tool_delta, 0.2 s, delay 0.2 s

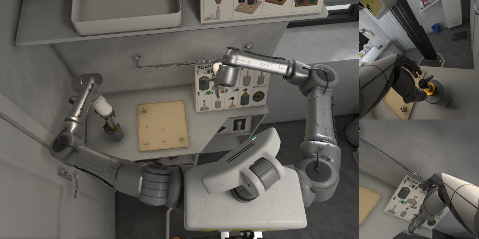R 162 1027 663, 0 100 0, 0 0 100, 104, tips 9 -10 133, 25 112 135, 7 113 135, -11 113 131. L -364 1188 535, -1 100 -3, -77 2 64, 50, tips 13 -17 134, 25 -83 135, 6 -82 135, -11 -44 68. Camera 1388, 0 91 41, 100 0 0

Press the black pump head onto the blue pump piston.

R500500500500500500500 L471481465500500500522t498510500i500488500m500488500r500500503
